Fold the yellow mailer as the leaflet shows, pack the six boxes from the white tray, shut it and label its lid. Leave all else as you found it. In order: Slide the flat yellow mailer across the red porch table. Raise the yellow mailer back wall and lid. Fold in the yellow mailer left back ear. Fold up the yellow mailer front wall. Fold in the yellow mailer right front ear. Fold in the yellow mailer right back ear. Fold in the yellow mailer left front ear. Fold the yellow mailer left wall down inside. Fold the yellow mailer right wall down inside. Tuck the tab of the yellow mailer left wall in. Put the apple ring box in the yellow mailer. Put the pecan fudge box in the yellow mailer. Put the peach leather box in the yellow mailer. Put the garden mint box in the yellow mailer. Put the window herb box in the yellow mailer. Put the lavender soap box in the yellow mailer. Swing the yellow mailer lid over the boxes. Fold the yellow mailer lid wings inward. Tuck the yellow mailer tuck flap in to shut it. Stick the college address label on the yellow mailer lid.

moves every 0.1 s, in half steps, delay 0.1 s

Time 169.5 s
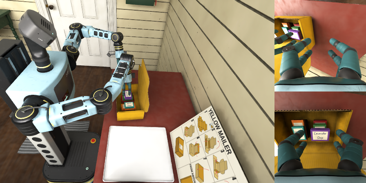C544 R493677435500600500487500599079t518452631i519548631m481547631r481453631e467631363 L484672481518591462493540592046t518531631i519469631m481469631r481531631e400626523

R499460499e499462504 L499460499e500464500
R499446499e499446504 L499444499e500450500
R497438497e497444506 L499436499e501450501
R497440497e499446504 L497440497e501452501
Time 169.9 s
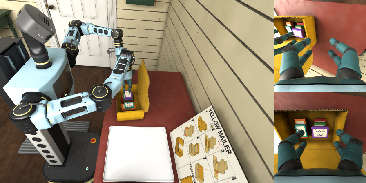C544 R493670435500600500487500599079t518452631i519548631m481547631r481453631e467626363 L484665481518591462493540592046t518531631i519469631m481469631r481531631e400621523

R497442497e499446504 L499442499e500450500
R499452499e499454504 L499452499e500454500
R497454497e499456504 L499454499e501458501
R497452497e499454504 L497452497e499454501
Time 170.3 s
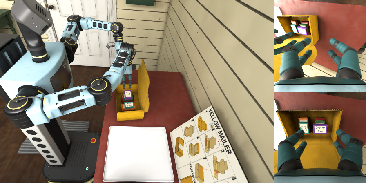C544 R493662435500600500487500599079t518452631i519548631m481547631r481453631e467616363 L484656481518591462493539592046t518531631i519469631m481469631r481531631e401612523

R497450497e500450503 L497450497e500450500
R498450496e499450504 L497450497e499450501
R497452497e499452504 L499452499e501452501
R499462499e500456503 L500460497e500450500
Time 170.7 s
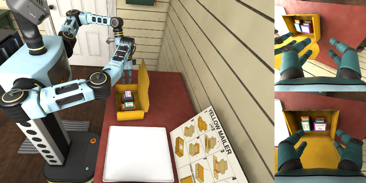C544 R493652435500600500487500599079t518452631i519548631m481547631r481453631e467608363 L484647481518591462493540592046t518531631i519469631m481469631r481531631e400604523

R499476499e499470501
L497488497
hold
R497498497
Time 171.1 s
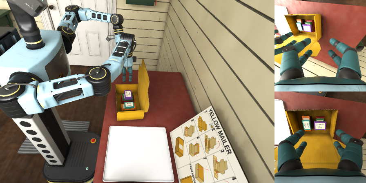C544 R493649435500600500487500599079t518452631i519548631m481547631r481453631e467602363 L484643481518591462493540592046t518531631i519469631m481469631r481531631e401597523

hold
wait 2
B494505507
B483513521
B471522534
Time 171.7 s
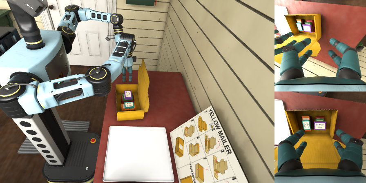C544 R492649435500600500486500599079t518452631i519548631m481547631r481453631e467602364 L483643482518591463492539592046t518531631i519469631m481469631r481531631e398597524

L486498509 B465526541
B467525539
B476518529
B489508513
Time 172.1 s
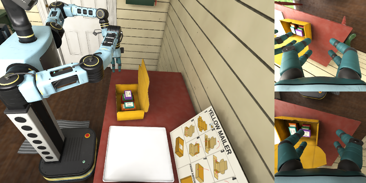C544 R471648459501600500475501597079t518452631i519548631m481547631r481453631e456602383 L457643504523590464482540590046t518531631i519469631m481469631r481531631e370596534

L517498483501500501500
hold
hold
hold
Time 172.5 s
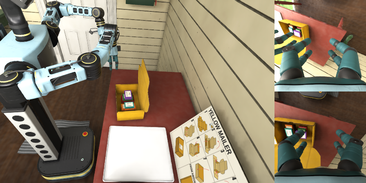C544 R470649460500600501474499596079t518452631i519548631m481547631r481453631e454602386 L455643505523591465480539590046t518531631i519469631m481469631r481531631e366597536

hold
hold
hold
L503500494
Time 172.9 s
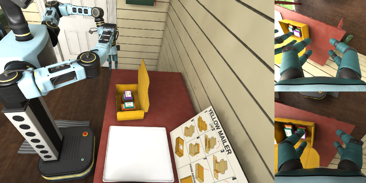C544 R468648462500600500473500596079t518452631i519548631m481547631r481453631e454602387 L453643507524591465480540590046t518531631i519469631m481469631r481531631e365597536

hold
hold
hold
hold
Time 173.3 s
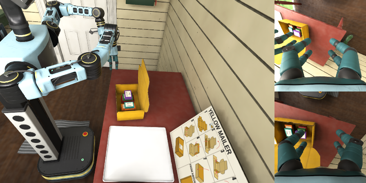C544 R469649461500600500473500596079t518452631i519548631m481547631r481453631e454602386 L454643506524591465480540590046t518531631i519469631m481469631r481531631e365597536

R517490447513518507500t500503500i500497500m500497500r500503500 L516508474506502503500t500499500i500501500m500501500r500499500
R534482397527536515500t500508500i500489500m500489500r500510500 L534520452509504505500
R548474359537548519500t500505500i500496500m500495500r500504500 L548526435512504508500t500495499i500508499m500507499r500493499
R552474346540552522500t500506500i500496500m500495500r500504500e534540295 L552528431513504507500t500496500i500503500m500503500r500497500
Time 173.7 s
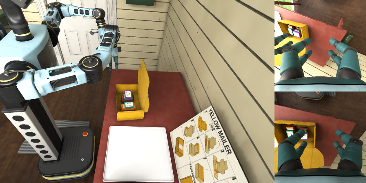C544 R470648458499600504479496598077t518454631i519547631m481546631r481454631e459604376 L455644505523591466480538590045t518531631i519469631m481469631r481531631e370599537

R551472347540554522500t500503500i500497500m500497500r500503500 L550528432513504507500t500494499i500510498m500509498r500490498
R547472349539554523500t500507500i500490499m500490499r500510499 L546528434513504507500t500498500i500501500m500501500r500499500
R547472352539552523500t500504500i500495500m500496500r500504500 L546528436513504507500t500497499i500506499m500505499r500494499
R548474350539552523500m500497500r500503500 L548528435513504507500t500500501i500499501m500499501r500501501
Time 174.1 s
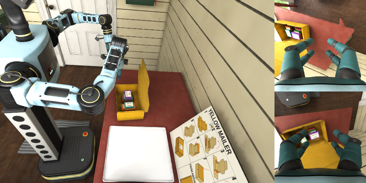C544 R480643430492594533515468594061t518462631i519539631m481538631r481461631e462611341 L465650492516595473481530594032t518525631i519477630m481476630r481524630e387610537

R550476349539552523500t500509499i500489499m500489499r500511499 L550528432513504507500t500497499i500505499m500504499r500495499
R553476351540554524500t500502500i500496500m500496500r500504500e417518364 L549528431514506508500t500499501i500499501m500500501r500500501
R561476360542554534500t500508499i500488498m500488498r500512498e424512395 L548528432514506508500t500497499i500505499m500505499r500495499
R572476375544552544500t500502500i500498500m500498500r500502500e439512428 L549530434513506507500t500498501i500499501m500501501r500500501
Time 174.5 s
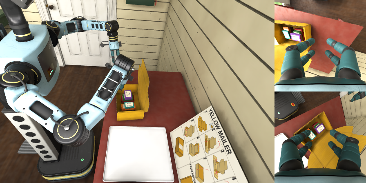C544 R488638408494584554544453577047t518468630i519532631m481531631r481468631e450617314 L473655482512597479482523596029t518524630i519479630m481477630r481522630e405619532

R582478399545546554500t500501500i500501500m500502500r500499500e472512471 L548530435513504507500t500497499i500506499m500505499r500494499
R590482423544540561500t500499501m500504501 L549530436513504507500t500498501i500500501m500500501r500500501
R596486445543534568500t500499501 L548534438513504507500t500497499i500506499m500505499r500494499
R597490462543530571500 L546538439511504505500t500501501i500499501m500498501r500501501
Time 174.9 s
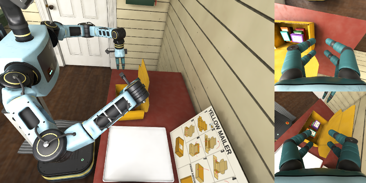C544 R502634386493562578579456542042t518470631i519529631m481529631r481471631e443619305 L482661469505599488485513598023t518521630i519482631m481481630r481518631e420624521

R596492475544526572500 L538550451510504504500t500500501m500499500
R589494491542524570500t500505500i500496500m500496500r500504500 L529562461509504503500t500500501m500498501
R565502534534520557500t500505499i500494499m500493499r500506499 L515574478t500499500r500502500
R537512574524514542500t500504500i500496500m500496500r500504500 L505576491i500499500
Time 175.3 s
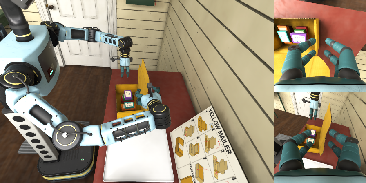C544 R520632380486534593597487520042t518471631i519530631m481529631r481471631e452621318 L490669460500600494487506599023t518520632i519481631m481480631r481518631e430626511

R513512573513508524500t500505499i500493499m500493499r500507499 L500556500
R501506545t500510498i500486497m500486497r500514497
Rt500499500i500501501m500501500r500499501 L496508502
R497500503500502500500m500505501
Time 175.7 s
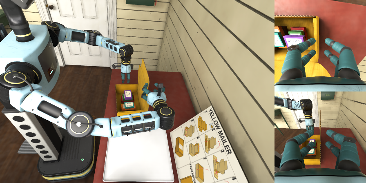C544 R525633390486521597599503514026t518478630i519521630m481521630r481479630e456624328 L491679459500600495487505599023t518519631i519481631m481480631r481520631e430630508

hold
hold
hold
hold
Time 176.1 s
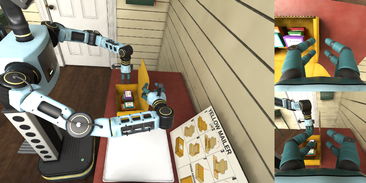C544 R525633390487521597599504513034t518475631i519525631m481525631r481475631e456624328 L491680459501600495487505599023t518519631i519480631m481480631r481520631e430630509

R494496503
L497498503
R494498503 Le503490503
hold
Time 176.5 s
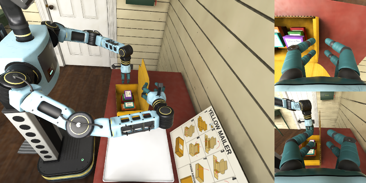C544 R525633391487521597599504513035t518475631i519525631m481525631r481475631e456624328 L491680459501600495487505599023t518519631i519480631m481480631r481520631e430630509

R496498502
hold
hold
R493502519t500502500i500496499m500496499r500504499 L497504500
R491506538t500506499i500490498m500491498r500510498 L497508500
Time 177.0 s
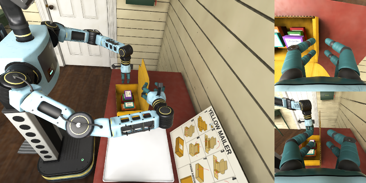C544 R525633391487521597599504513035t518475631i519525631m481525631r481475631e456624328 L491680459501600495487505599023t518519631i519480631m481480631r481520631e430629509

R490510554t500503500i500495499m500495499r500505499 L497512500
R489510558t500508498i500487497m500488497r500513497e508504518 L497514500
R489510555t500501500i500498500m500499500r500502500 L497514500500498500500
R489510553t500506499i500491498m500492498r500509498 L499514499
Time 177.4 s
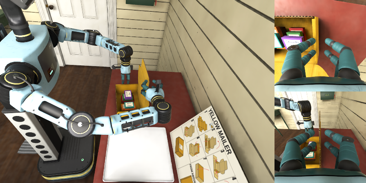C544 R524635399487521597599504513022t518480630i519518630m481518629r481482630e456626329 L491681459501600495487505599023t518519631i519480631m481480631r481520631e430629509

R491508536t500499501i500501501m500501501r500499501 L499512499
Rt500505499i500493498m500493498r500507498
Rt500499501i500502502m500502502r500498502 L497506500
R497498500501498499500t500505499i500493498m500493499r500507498 L497506500
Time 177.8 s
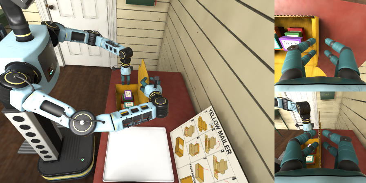C544 R523636406487521597599504513014t518483630i519513629m481514629r481487629e456627331 L491684459501600495487505599023t518519631i519481631m481480631r481520631e430630509

Rt500501501i500502502m500501502r500498502 L499508501
Rt500503501i500499502m500499502r500501502 L499508501
Rt500502501m500500502 L497510503
Rt500504501i500497501m500497501r500503501 L497512503
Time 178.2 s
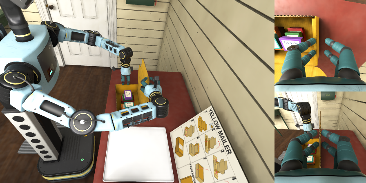C544 R523636405486520597599503514009t518486630i519511630m481512630r481489630e457626332 L491684459501600495487505599022t518519631i519481631m481481631r481520631e430630509

Rt500504500i500495500m500496500r500505500 L497512503i500498501
R496500502500500494500t500505500i500495500m500495500r500505500 L497514503
R486502500503500467500t500505500i500495500m500495500r500503500
R473506499508500439500t500505500i500500499m500499500r500500499
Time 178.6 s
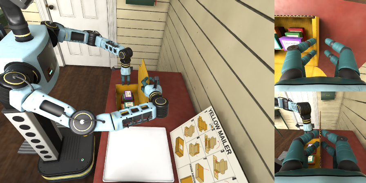C544 R523636405486520597599502514001t518491631i519508631m481509631r481491632e456626332 L491684459501600494487506599022t518519631i519482630m481481631r481520631e429631509

R465508497512500418500t500505497i500490495m500492496r500511495 Li500497502
R460512495513500408500t500511493i500477487m500481489r500524487 Li500496502
R463518495513500405500t500516490i500465478m500473482r500534479e449544449
R466524495514500403500i500464476r500535476
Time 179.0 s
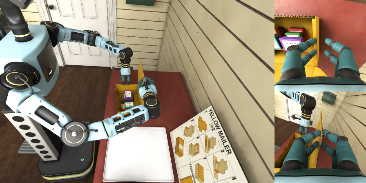C544 R518637405495519598591461512000t519495629i519510632m481505630r481490632e450633323 L491684459501600494487506599021t518519631i519482630m481481631r481520631e429631509

R470530497514500403500 Li500496502m500498501
R476534496513500402500i500467479m500475483r500533479 Li500496503
R480538498512500403500t500514492r500532479 Li500495503
R486540498512500403500r500532479
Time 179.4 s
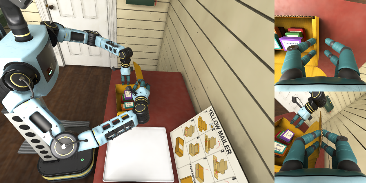C544 R512640404504511599555417507000t519496629i519509632m481504630r481492631e441642318 L491684459501600494487506599022t518519631i519481630m481481631r481520631e430631509

R490542499513500405500r500533478e470550523
R496544499514500403500e475546532
R503544500514500403500e486540541 Lm500498502
R507542501513500405500i500467478 Li500495503
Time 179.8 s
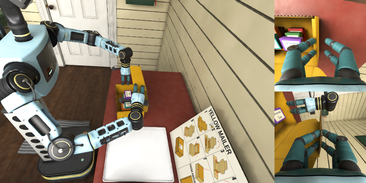C544 R510646404507501600508400501000t519496629i519509632m481505630r481492631e436650321 L491684459501600494487506599022t518519631i519481631m481480631r481520631e430631509

R511540503513502405500
R513536501512502409500 Li500494503
R510526501508502436500 Li500494502
R504516501t500514492m500473482r500531479 Lm500499500
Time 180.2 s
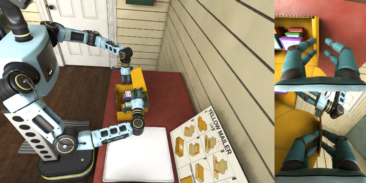C544 R512653404504488599447416492000t519496629i519508631m481505630r481493631e436656330 L491684459501600494487506599022t518519631i519481631m481480632r481520631e430631509

Lm500499500
hold
R503504500
hold
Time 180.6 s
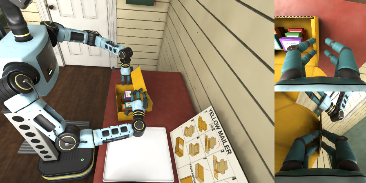C544 R512654404503486599436424491000t518495629i519508631m481505630r481493631e436656333 L491684459501600494487506599023t518519631i519480631m481480631r481520631e430631508

hold
R500502500500498503500 Li500496502m500499500
R496492499497498530500
R490480499490498563500t500513493e489490456
R487470499487500584500i500467477e489482442
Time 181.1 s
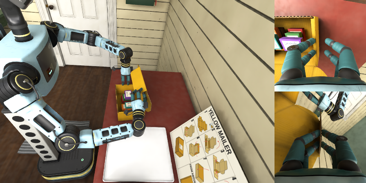C544 R512653404504488599443418492000t519495629i519508631m481505630r481493631e436656332 L491684459501600494487506599023t518519631i519480631m481480631r481520631e430631508

R486466498487500595500t500514493r500532478e494472439
R490464499487500598500
R494464500488500594500t500511495i500474484m500479488r500526484
R497474500491500568500t500504499i500491496m500492497r500509496 Li500496501
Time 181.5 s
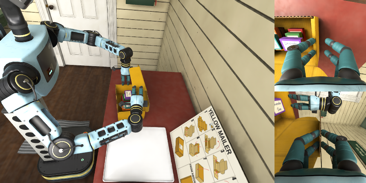C544 R510648404507498600488401498000t518494629i519507631m481506630r481493631e435652322 L491684459501600494487506599023t518519631i519480631m481480631r481520631e430631509

R500484500494500541500t500499500i500501500m500501500r500499500 Lm500500501
R500492500498500520500t500497500i500503500m500503500r500497500
R499494501497500511500t500500499i500499499m500499499r500500499 Li500496502
R499496501497500509500t500499499i500501499m500500499r500499499
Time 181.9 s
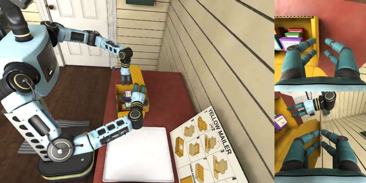C544 R510645404507504600521402503002t518492630i519510632m481509631r481490632e436648318 L491684459501600494487506599023t518519631i519480631m481480631r481520631e430631509

R500496494499500510500t500495500i500506500m500505500r500493500
R499494460499500510500t500486501i500513500m500513500r500487500
R496490419499500513500t500492501i500507500m500509500r500493500e483478457
R496486391498500514500t500491501i500508500m500510500r500492500
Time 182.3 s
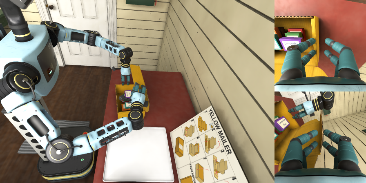C544 R510644400507506600527404504018t518484630i519517631m481515631r481483631e436647317 L491684459501600494487506599023t518519631i519480631m481480631r481520631e429631509

R495482380498500517500t500494501i500505500m500507501r500494500
R497478378496500521500t500493501i500506500m500507501r500494500 Lm500499500
R498476385496500524500
R499482422499498518500t500498500
